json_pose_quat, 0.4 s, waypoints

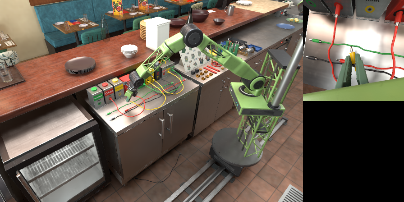R 1046 200 933, 36 -13 -93, -36 -93 -1, 12. Base. Camera 760 1443 1913, 6 -79 -61, -100 -7 -1
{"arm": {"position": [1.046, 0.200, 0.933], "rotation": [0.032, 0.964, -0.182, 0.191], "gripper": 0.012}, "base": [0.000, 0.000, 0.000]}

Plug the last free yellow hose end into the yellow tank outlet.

{"arm": {"position": [1.083, 0.137, 0.919], "rotation": [0.066, 0.915, -0.356, 0.178], "gripper": 0.000}}
